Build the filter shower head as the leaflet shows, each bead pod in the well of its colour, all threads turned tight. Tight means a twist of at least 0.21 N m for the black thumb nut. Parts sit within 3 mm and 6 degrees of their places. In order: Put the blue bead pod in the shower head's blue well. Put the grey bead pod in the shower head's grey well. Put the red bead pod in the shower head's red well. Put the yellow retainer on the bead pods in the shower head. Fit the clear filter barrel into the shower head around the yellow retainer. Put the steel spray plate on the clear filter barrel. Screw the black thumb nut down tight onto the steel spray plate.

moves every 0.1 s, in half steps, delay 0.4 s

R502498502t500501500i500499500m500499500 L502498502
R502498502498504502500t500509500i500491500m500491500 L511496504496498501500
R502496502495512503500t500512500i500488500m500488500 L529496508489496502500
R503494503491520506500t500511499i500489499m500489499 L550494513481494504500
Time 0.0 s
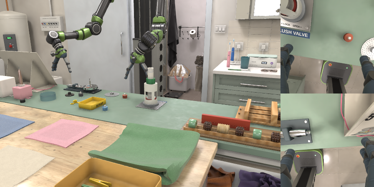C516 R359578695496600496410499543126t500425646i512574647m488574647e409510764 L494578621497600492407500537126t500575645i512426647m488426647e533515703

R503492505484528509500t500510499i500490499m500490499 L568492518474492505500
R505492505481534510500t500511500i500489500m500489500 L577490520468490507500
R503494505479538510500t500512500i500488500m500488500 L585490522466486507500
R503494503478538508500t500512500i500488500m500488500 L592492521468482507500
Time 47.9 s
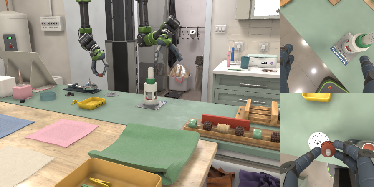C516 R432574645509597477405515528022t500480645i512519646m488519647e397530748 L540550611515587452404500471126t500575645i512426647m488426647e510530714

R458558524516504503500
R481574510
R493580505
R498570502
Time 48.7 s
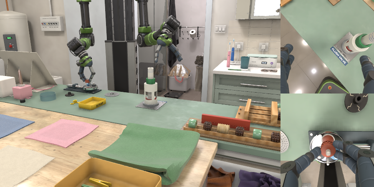C516 R412590656501600500407501536022t500480645i512519646m488519647e399530748 L540550610515587452404500471126t500575645i512426647m488426647e510530714

hold
R500500502502500502500
R500502502505500505500
R500506500505500505500
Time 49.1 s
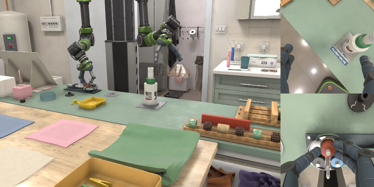C516 R412594656501600500407501536022t500480645i512519646m488519647e398530748 L540550611515587452404500471126t500575645i512426647m488426647e510530714

R500510500
R500512502
R500512502
R500510502
hold
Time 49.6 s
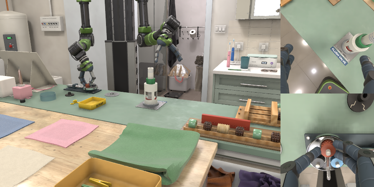C516 R412595655498600503407497536022t500480645i512519646m488519647e398530746 L540550610515587452404500471126t500575645i512426647m488426647e510530714

hold
hold
Rt500504499i500498499m500496499
Rt500499500i500499500m500499500
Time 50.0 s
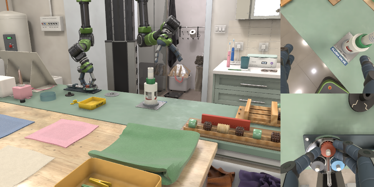C516 R412597655498600503407497536022t500480645i512519646m488519647e398530746 L540550611515587452404500471126t500575645i512426647m488426647e510530714

Rt500498500i500502500m500502500
Rt500497500i500503500m500503500
Rt500497500i500504500m500504500
hold
Rm500503500
Rt500499500i500503500
R499486504
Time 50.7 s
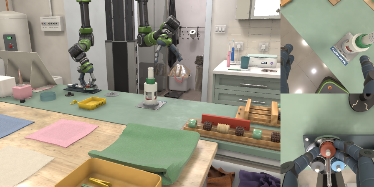C516 R412597655498600503407497536028t500477645i512522646m488522647e398530746 L540550610515587452404500471126t500575645i512426647m488426647e510530714

R499466504
R500442502
R500422502
R498418489496504499500t500499500
R494424472488512498500
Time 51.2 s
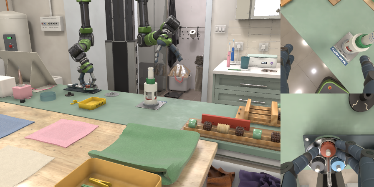C516 R412596655498600503407497536032t500475645i512524646m488525647e398530746 L540550610515587452404500471126t500575645i512426647m488426647e510530714

R488438450480520496500t500504500i500496500m500495500
R485454434475526495500
R485470425473528494500
R486482421471530494500i500499500
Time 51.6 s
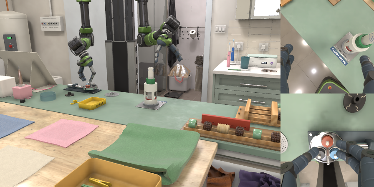C516 R412583654498600501407498537033t500474645i512525646m488525647e398530746 L540550611515587452404500471126t500575645i512426647m488426647e510530714

R486494421473532492500t500505499i500497500m500496499
R484504421473536490500t500501500i500500501m500499500
R484514419484538490500t500499500i500499500m500501500
R484520413498538491500
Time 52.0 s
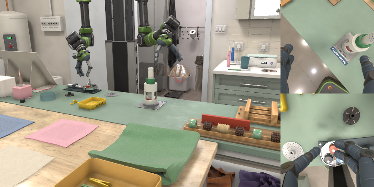C516 R410576642501599487414507551025t500478645i512521646m488520647e398531744 L540550611515587452404500471126t500575645i512426647m488426647e510530714

R486526409511536494500i500499500
R488530412521534496500
R488538414527532498500
R490544414529532498500
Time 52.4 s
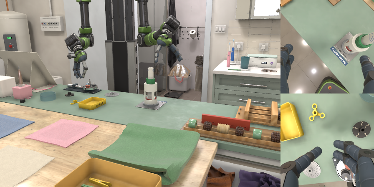C516 R407577627502597474428519567023t500480645i512520646m488519646e398531738 L540550611515587452404500471126t500575645i512426647m488426647e510530714

R489552424527528498500
R492558441521522498500
R493550466512514501500
R497530485506506501500
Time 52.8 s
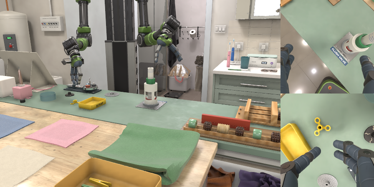C516 R405583611500599487444511582024t500479645i512520647m488520647e398527716 L540550610515587452404500471126t500575645i512426647m488426647e510530714

hold
hold
hold
hold
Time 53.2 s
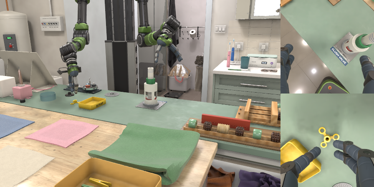C516 R404593601500600500455500589024t500479645i512520647m488520647e397522702 L540550610515587452404500471126t500575645i512426647m488426647e510530714

R498518502
R498538502
R497548503498502498500
R499546504
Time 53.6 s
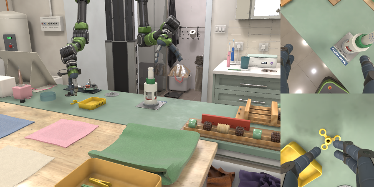C516 R404593601500600500455500589024t500479645i512520647m488520647e398522702 L540550611515587452404500471126t500575645i512426647m488426647e510530714

R499538504
R500528502
R500514502
hold
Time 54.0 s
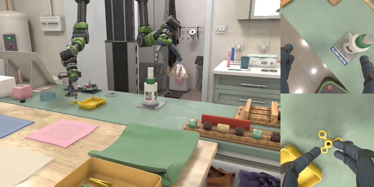C516 R404600601500600500455500590024t500479645i512520647m488520647e397521700 L540550610515587452404500471126t500575645i512426647m488426647e510530714

hold
Rt500503500i500496500m500496500
Rt500504500i500495500m500495500
Rt500504500i500495500m500495500
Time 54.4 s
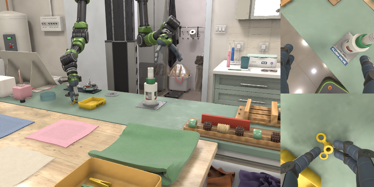C516 R404604601501600500456501590024t500479645i512520647m488520647e397521699 L540550610515587452404500471126t500575645i512426647m488426647e510530714

Rt500504500i500495500m500495500
Rt500504500i500496500m500495500
Rt500504500m500497500
Rt500502499i500498499m500499499
Rt500504498i500496498m500497498
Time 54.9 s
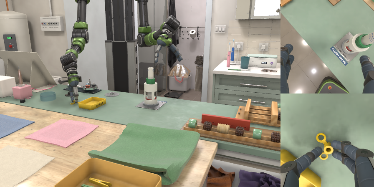C516 R404604601501600500456501590016t500482645i512515647m488516647e397521699 L540550611515587452404500471126t500575645i512426647m488426647e510530714

Rt500507496i500494497m500494497
Rt500507497
Ri500494498
hold
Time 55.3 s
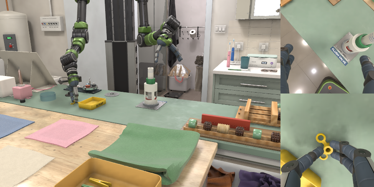C516 R404604601501600500456501590011t500485645i512513646m488513646e397521699 L540550610515587452404500471126t500575645i512426647m488426647e510530714

hold
R500478502
R499456504498498502500
R504432519490498500500
R507420542482498500500
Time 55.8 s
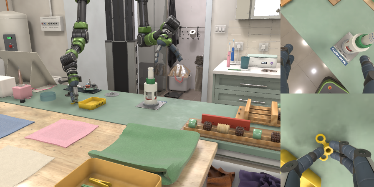C516 R404604601501600500456501590009t500486644i512512646m488513646e397521699 L540550610515587452404500471126t500575645i512426647m488426647e510530714

R512418568472498498500
R516422589465496499500
R519430604462496498500
R518436610464494498500
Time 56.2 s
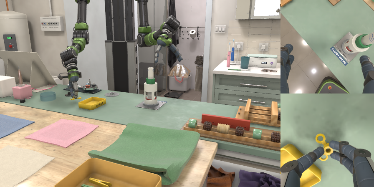C516 R404595603500600494455505589009t500486644i512512646m488513646e398524708 L540550610515587452404500471126t500575645i512426647m488426647e510530714

R519442614476494497500
R519446612492494498500
R521456613512494501500
R523468613528494502500
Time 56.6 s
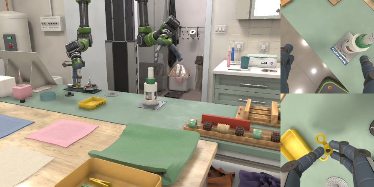C516 R407582619501596473453525585009t500486644i512512646m488513646e398530736 L540550611515587452404500471126t500575645i512426647m488426647e510530714

R523484615538494504500
R521498615540496504500
R517514602534496505500
R515526583526498503500
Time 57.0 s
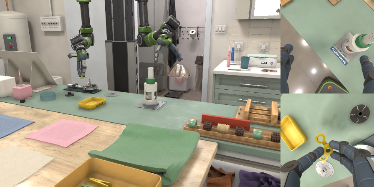C516 R411573639502597475450523583009t500486644i512512646m488513646e398530754 L540550611515587452404500471126t500575645i512426647m488426647e510530714

R509532553518498502500
R504532529
R499522512
R501510504502500500500
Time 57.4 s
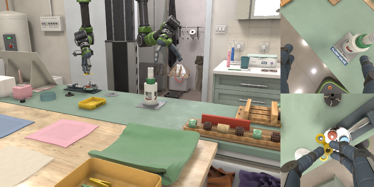C516 R414575657500600495447504585009t500486644i512512646m488513646e396529761 L540550610515587452404500471126t500575645i512426647m488426647e510530714

R500502502
hold
hold
R500500502502500502500
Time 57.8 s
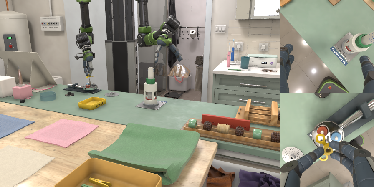C516 R415579661500600500447500585009t500486644i512512646m488513646e396528762 L539550610515587452404500471126t500575645i512426647m488426647e510530714

R502502500503502505500
R502506500503502505500
R502510500
R500512502
R500512502
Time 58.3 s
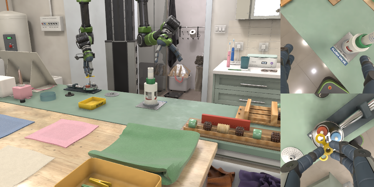C516 R415579661499600501447499585009t500486644i512512646m488513646e396528761 L540550611515587452404500471126t500575645i512426647m488426647e510530714

R500512502
R500512502
R498510502
R498510502
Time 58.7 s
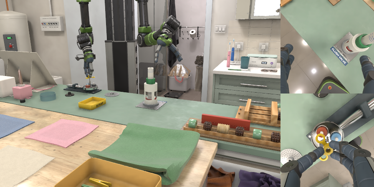C516 R415581661497600502448497585009t500486644i512512646m488513646e396529760 L540550610515587452404500471126t500575645i512426647m488426647e510530714

R500512502
R500512502
R500512502
R500512502
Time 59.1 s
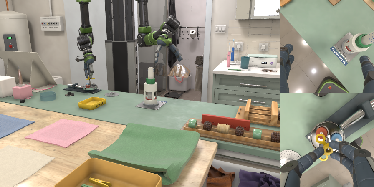C516 R415584661497600502448497585009t500486644i512512646m488513646e396529760 L540550611515587452404500471126t500575645i512426647m488426647e510530714

R500512502
R500512502
R500512502
R500512502
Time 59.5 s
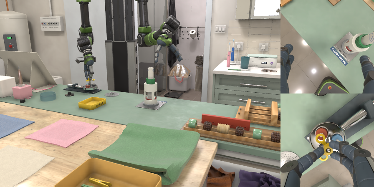C516 R415586661497600502448497585009t500486644i512512646m488513646e396529760 L540550610515587452404500471126t500575645i512426647m488426647e510530714

R500512502
R499512504
R500512502
R500512502
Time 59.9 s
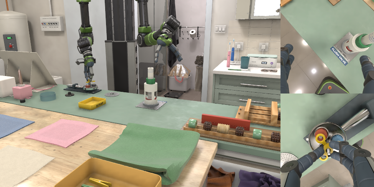C516 R415588661497600502448497585009t500486644i512512646m488513646e396529760 L540550610515587452404500471126t500575645i512426647m488426647e510530714

R500512502
R500512502
R500510502
hold
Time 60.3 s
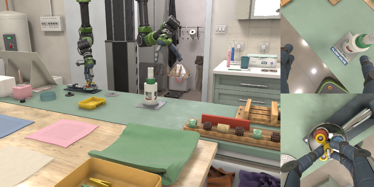C516 R415591661497600502448497585009t500486644i512512646m488513646e396529760 L540550611515587452404500471126t500575645i512426647m488426647e510530714

hold
hold
Rt500503500i500497499m500497500
Rt500501500i500499500m500499500
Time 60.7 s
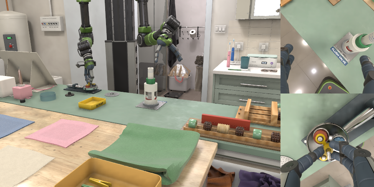C516 R415593661497600502448497585009t500486644i512512646m488512646e396529760 L540550611515587452404500471126t500575645i512426647m488426647e510530714

Rt500499500i500502500m500501500
Rt500497500i500503500m500503500
Ri500503500
Ri500502500m500502500
Ri500503500m500503500
Rt500498500i500503500
R499486504
R500462502m500502500
R496442499498498502500t500491500i500509500m500509500
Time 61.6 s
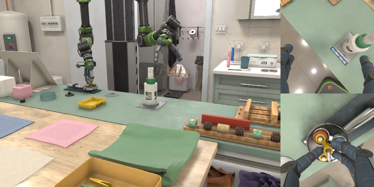C516 R415593661497600502448497585017t500482645i512517646m488517646e396529760 L540550610515587452404500471126t500575645i512426647m488426647e510530714

R489432496494498501500t500483501i500517500m500517500
R470436486485496501500t500476500i500524500m500523500
R447444472473496502500t500474500i500526500m500526500
R427458460462494504500t500473500i500527500m500528500
R414470451458494505500t500478500i500522500m500523500
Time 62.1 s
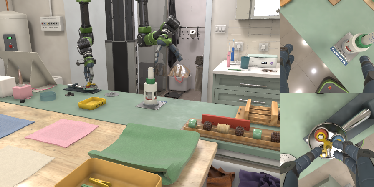C516 R415586660497600501447498585029t500476645i512523646m488523646e396529761 L540550611515587452404500471126t500575645i512426647m488426647e510530714

R408482444458492507500
R401492438459490510500
R396502433468486516500
R392510432483484521500
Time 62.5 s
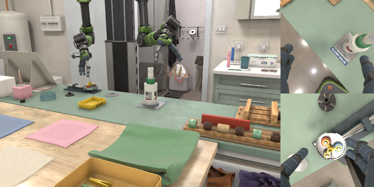C516 R405577655496599484445511583093t500444646i512554647m488554647e399528765 L540550611515587452404500471126t500575645i512426647m488426647e510530714

R390516430496480528500
R392522432503478533500
R393532434507478536500
R399542438505480536500
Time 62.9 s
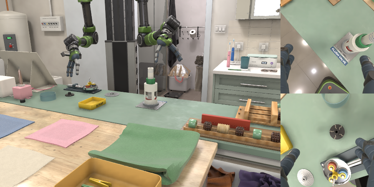C516 R388576643492592462438525575111t500435646i512563647m488564647e403529758 L540550611515587452404500471126t500575645i512426647m488426647e510530714

R415554447502484529500
R438562462499488522500
R463554480499494514500
R483532492
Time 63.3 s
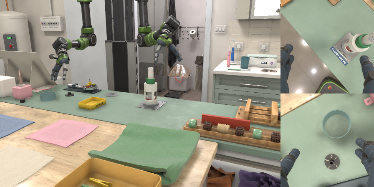C516 R368581630479590462425511566111t500435646i512563647m488564647e398531741 L539550610515587452404500471126t500575645i512426647m488426647e510530714

hold
hold
hold
hold
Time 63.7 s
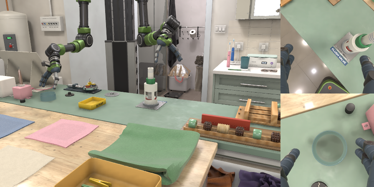C516 R358591623470587460420500561111t500435646i512563647m488564647e395530734 L539550610515587452404500471126t500575645i512426647m488426647e510530714

R500518500
R500538502500498500500
R500550502
R500546502
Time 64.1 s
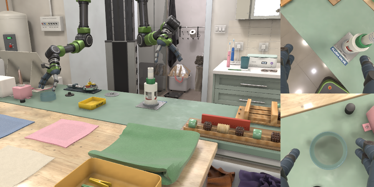C516 R357591623470587460421500561111t500435646i512563647m488564647e395530734 L540550611515587452404500471126t500575645i512426647m488426647e510530714

R500536502
R499528504
hold
R500506502
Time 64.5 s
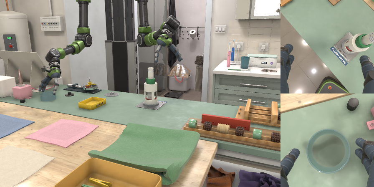C516 R357599623470587460420500560111t500435646i512563647m488564647e394530733 L539550610515587452404500471126t500575645i512426647m488426647e510530714

hold
Rt500504500i500497500m500497500
Rt500512500i500489500m500489500
Rt500512500m500489500
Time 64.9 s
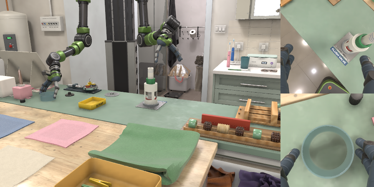C516 R357602623470587460420500560111t500435646i512563647m488564647e394530732 L539550611515587452404500471126t500575645i512426647m488426647e510530714

Rt500510500i500490500m500490500
Rt500503500i500498500m500498500
Rt500506500i500496500m500496500
Rt500509500i500494500m500494500
hold
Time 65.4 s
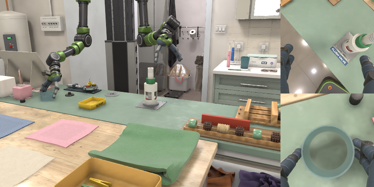C516 R357602623470587460420500560091t500446646i512554647m488554647e394530732 L539550611515587452404500471126t500575645i512426647m488426647e510530714

Rt500510500i500491500m500492500
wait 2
R502476502
R503452505500498500500
R516424514500488498500
R531412525503478495500
R551412537504468493500
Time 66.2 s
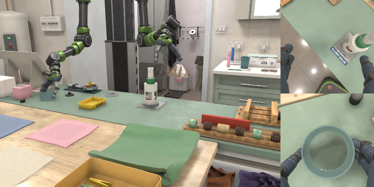C516 R357602623470587460420500560088t500448645i512553647m488553646e394530732 L539550610515587452404500471126t500575645i512426647m488426647e510530714

R564420544504460493500
R572434548503456497500
R574444546502456500500
R574454546501456504500
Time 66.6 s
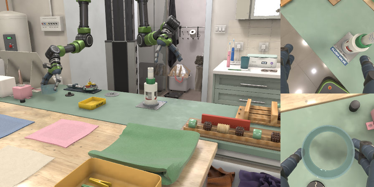C516 R362588626477588458414501551088t500448645i512553647m488553646e396530737 L539550611515587452404500471126t500575645i512426647m488426647e510530714

R574462544501456506500
R574466544502456509500
R572468544502456509500
R572470544505456507500
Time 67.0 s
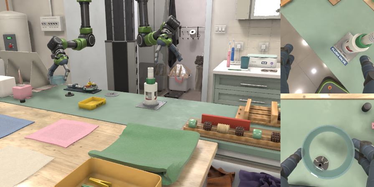C516 R375577634488588455404501527088t500448645i512553647m488553646e399531743 L539550611515587452404500471126t500575645i512426647m488426647e510530714

R570472545503456505500
R570476547503456503500
R571484552502456498500
R572494554501456496500
